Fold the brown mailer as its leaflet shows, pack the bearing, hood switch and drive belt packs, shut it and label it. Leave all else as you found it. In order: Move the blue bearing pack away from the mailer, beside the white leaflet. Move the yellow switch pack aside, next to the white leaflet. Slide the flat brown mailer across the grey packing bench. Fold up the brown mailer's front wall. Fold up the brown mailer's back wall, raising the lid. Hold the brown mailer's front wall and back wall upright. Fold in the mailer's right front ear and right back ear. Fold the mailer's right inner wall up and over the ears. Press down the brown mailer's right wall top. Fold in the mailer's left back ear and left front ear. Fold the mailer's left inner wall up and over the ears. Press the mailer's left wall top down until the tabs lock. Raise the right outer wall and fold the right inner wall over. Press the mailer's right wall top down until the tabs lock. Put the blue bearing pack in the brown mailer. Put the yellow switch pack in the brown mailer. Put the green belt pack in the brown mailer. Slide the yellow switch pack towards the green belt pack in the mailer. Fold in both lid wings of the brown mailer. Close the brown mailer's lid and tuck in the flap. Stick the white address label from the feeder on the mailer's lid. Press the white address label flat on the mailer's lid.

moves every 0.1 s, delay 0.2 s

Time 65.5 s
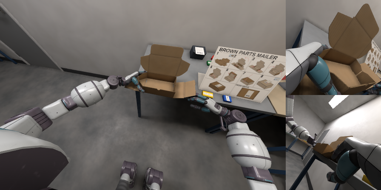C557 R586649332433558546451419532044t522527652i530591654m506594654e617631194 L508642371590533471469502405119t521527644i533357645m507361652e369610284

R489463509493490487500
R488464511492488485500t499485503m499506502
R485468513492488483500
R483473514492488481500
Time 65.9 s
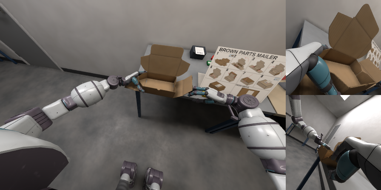C557 R582634334440574529432433531043t521527653i530590654m506590654e633618201 L508642371590533471469502405119t521527644i533357645m507361652e369610284

R479477514493489480500
R476480514494491480500
R472485513495495483500
R470489512496498488500
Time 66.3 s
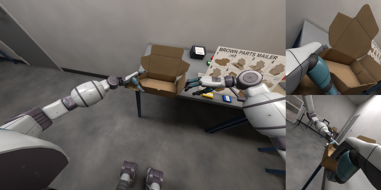C557 R575624339461591511412459524047t521524653i530592655m505592655e643605221 L508642371590533471469502405119t521527644i533357645m507361652e369610284

R470494512498499492500
R469499512499500494500
R470506512498500494500m500501500
R471511512498500493500
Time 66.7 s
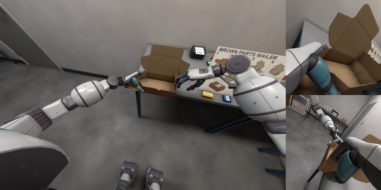C557 R563620344477597506405477523047t521524653i530592655m505592655e641601238 L508642371590534471469502405119t521527644i533357645m507361652e369610284

R476515511499500492500
R482518509499500493500m501501500
R489521507498500493500i500503501
R493524505498500493500i500504501
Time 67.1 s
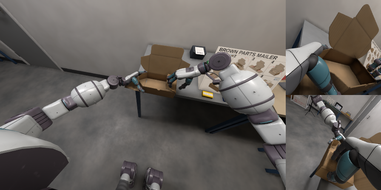C557 R552625348488599503403488523046t521524653i530589654m506592655e636603248 L508642371590533471468502405119t521527644i533357645m507361652e369610284

R495523505499500494500
R495521505499500496500i500501500
R497514504t500503500i500499500m499502501
R499507502500501499500t500504500i500498500
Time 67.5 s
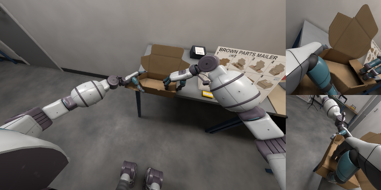C557 R550633350497600501403497523051t521521653i530593655m507592654e632604253 L508642371590534471468502405119t521527644i533357645m507361652e369610284

Rt500508499i500495499m499499500 Lt499487504i496513505
R500502501500500500500t501512499i500494499m500497499
R501503501t501515498i500493499m500495499
R503503500500500501500t501522496i500490498m500493498
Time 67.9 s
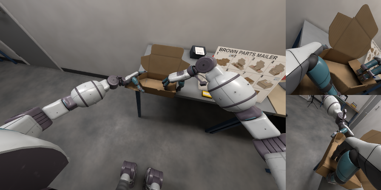C557 R549636351499600501403499524052t521519653i530591655m506594655e631605254 L508642371590534471468502405119t521527644i532357645m507361652e369610284

R506504499500500502500t501528494i500487497m500493498
R506505499
R504506500t501523495i500488497m500495499
R502506500t501520496i500489498m500496500
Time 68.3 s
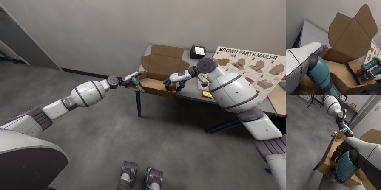C557 R551636350498600501403498524035t522529652i530583653m506586652e632605253 L508642371590534471468502405119t521527644i532357645m507361652e369610284

R501506500i500489498m500496500
R501506500500499501500t501518496i500490498m500496500
R501506500t501518496i500490498m500496500
R501506500t501518495i499490497m500496499
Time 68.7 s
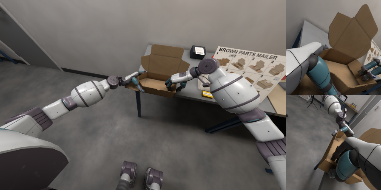C557 R553637350498600501403498524023t522536651i530578653m506581652e632605252 L508642371590534471468502405119t521527644i532357645m507361652e369610284

R501506500t501518495i499490497m500496500
R500506500i500490497
R499505500t501516496m500498500
R499505500t501516496i500492498m500498500
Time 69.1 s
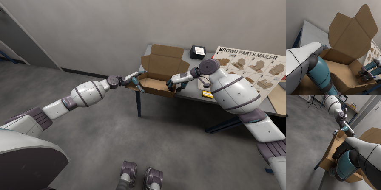C557 R554638350498600501403497523013t522541651i529573652m506576652e633605251 L508642371589534471468502405119t521527644i532357645m507361652e369610284

Rt501516496i499492498m500497500
hold
R497504501
hold
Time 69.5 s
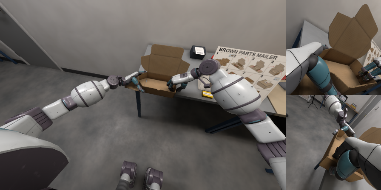C557 R555639350497600501403497523007t522544651i529570652m506573652e633605250 L507642371589534471468502405119t521527644i532357645m507361652e369610284

Rt502515495
R498504501
R499504501
R500504500t501515495
R501504500 Lt498487504i498514506
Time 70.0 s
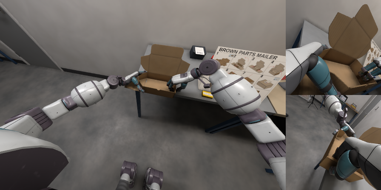C557 R555639350497600501403497523006t522544651i529569652m506572652e633605250 L507642371589534471468502405119t521527644i532357645m507361652e369610284

R502504500t501517495i500491497m500497499
hold
Ri500489496
Ri500488496m500497499
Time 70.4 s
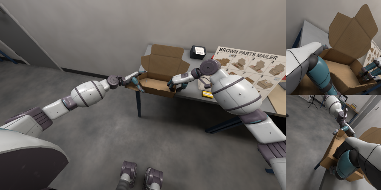C557 R555639349497600501403497523005t521546650i529570652m506572652e633605250 L508642371589534471468502405119t521527644i532356645m507361652e369610284

hold
Lt501489505i498511505m499512503
Lt499497502i499504502m500504501
Lt500500499i500500499m500500499
Lt499499499i500499499m500499499
Lt501500499
Lt497501499i499500500m499500500
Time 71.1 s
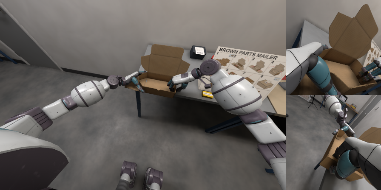C557 R556639349497600501403497523004t521546651i529570653m506571652e634605250 L508642371589533470468501405119t521529644i533355644m508360652e369610284

Rt501515495i500489496m501496498 Lt498503498i499498498m499498498
Lt497507496i498494494m499495494
Lt499510490i498491491m499490489
Lt500510488i497490489m499489489
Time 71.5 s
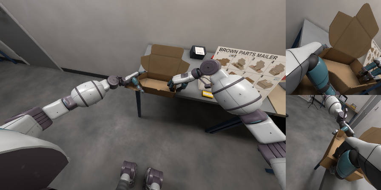C557 R555639349497600501403497523004t521546651i530570653m506571652e634605250 L508643370589533470468500405119t521530642i533352642m507357650e369610284

Lt504511488i498488488m499489489
Lt511512490i498491490m500491491
Lt512508494m500494494
Lt505503498
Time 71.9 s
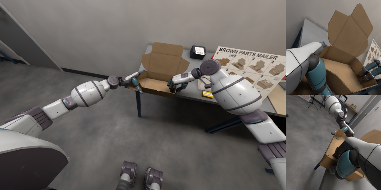C557 R555639349497600501403497523004t522546651i530570653m506571652e633605250 L508643370589533470468500405119t509536637i530340630m506345637e369610284

L498501501t503502499i500500501
L487500505t501501499i501501503
L474498508i501503504e490495494
L466494505498502500500i501504504
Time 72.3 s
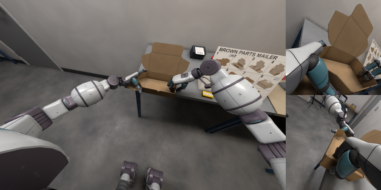C557 R555639349497600501403497523004t522546651i530570653m506571652e633605250 L508643370589533470468500405119t521544630i529335624m506339632e369610284

L463489500497504500500i501504504
Rm500495497 L460484494495506500500
L461481490494507499500
L475487493496505499500
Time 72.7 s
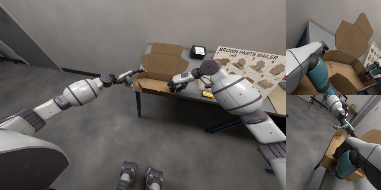C557 R555638349497600501403497523004t521546651i530570653m506571652e634605250 L494640372588533467466498406119t522545630i530339629m506339631e363606280

L492496497
hold
hold
hold
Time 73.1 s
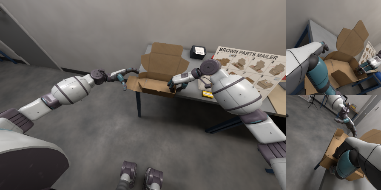C557 R556638349497600501403497523004t521546651i530570653m506571651e634605250 L483634368586530459460493409119t522545630i530340630m506339631e357601277

hold
L499500500
hold
hold
L500501500
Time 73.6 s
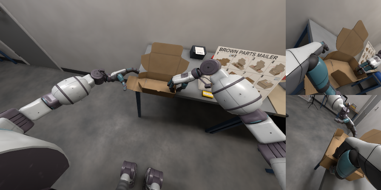C557 R555638349497600501403497523004t521546651i530570653m506571651e633605250 L483634368586530459459493409119t522545630i530340630m506339631e357601277

Rt501514496i500490497m500494498
hold
L499492498504505505500t500496503i500503503m500504503
L497478492512512514500t500493507i500507507m500508507e487466519
L499469490518518519500t500490510i500510509m500510509e487457526
L505470491520520520500t500489509i500511510m500511510
